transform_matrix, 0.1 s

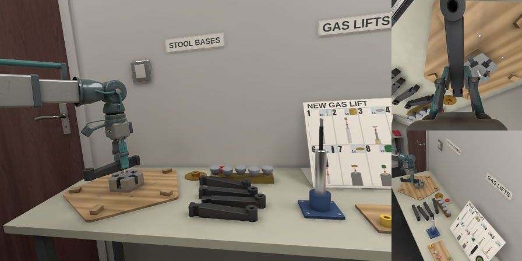R 285 -567 124, 0 0 -100, 90 44 0, 27. Base. Camera -498 -563 343, 93 -32 -17, -33 -94 -7
matrix: -0.438 0.899 -0.002 0.285 0.899 0.438 -0.004 -0.567 -0.003 -0.003 -1.000 0.124; gripper: 0.027
base: 0.000 0.000 0.000

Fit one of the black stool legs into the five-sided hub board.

matrix: -0.220 0.976 -0.003 0.319 0.976 0.220 -0.004 -0.543 -0.003 -0.004 -1.000 0.125; gripper: 0.001
